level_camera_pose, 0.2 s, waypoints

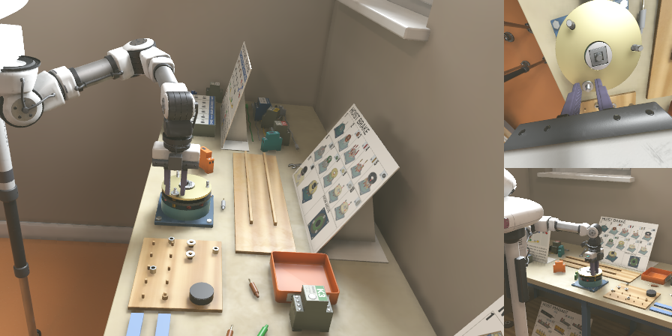R -130 591 1006, 0 100 0, 100 0 6, 26. Base. Camera 684, 5 45 89, 99 -11 0
R467648501500600500600500506026 B500500500

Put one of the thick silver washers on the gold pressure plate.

R469642499500600500600500507026
